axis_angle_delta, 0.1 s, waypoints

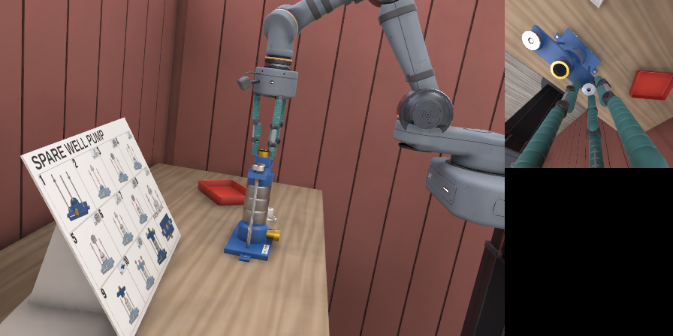R 551 -9 214, -1 0 -100, 100 -8 -1, 36. Base. Camera 461 1018 410, 11 -97 -23, -98 -14 13

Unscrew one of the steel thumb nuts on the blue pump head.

position: -0.1 0.0 -0.1; rotation: -0.01 -0.01 -1.00 24.5
base: 0.0 0.0 0.0
